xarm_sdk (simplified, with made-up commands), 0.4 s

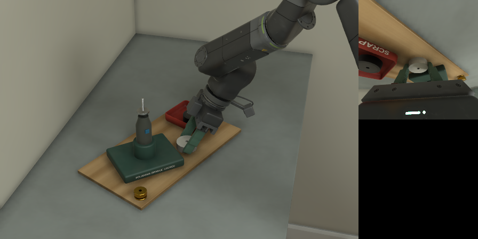R 598 -273 27, 45 16 -88, -33 94 0, 49. Camera 356 798 828, 20 -81 -56, -97 -24 0
arm.set_servo_cartesian([597.9, -272.8, 27.0, 179.8, 28.4, -160.8])
arm.set_gripper_position(379)

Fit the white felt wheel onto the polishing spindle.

arm.set_servo_cartesian([599.0, -271.1, 69.9, 179.8, 28.5, -160.8])
arm.set_gripper_position(341)
